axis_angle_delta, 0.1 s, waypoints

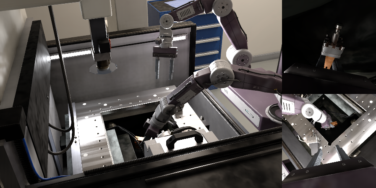R 463 -185 1067, 17 29 -94, 86 -50 0, 54. L 622 -33 816, 41 -24 -88, 51 86 0, 24. Camera 843 990 1728, -19 -83 -52, -97 25 -6

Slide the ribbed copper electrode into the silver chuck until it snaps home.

right position: 0.0 -0.1 0.0; rotation: -0.42 -0.47 -0.77 0.1
left position: -0.1 0.0 1.9; rotation: 0.94 0.33 -0.01 0.4; gripper: 0.0
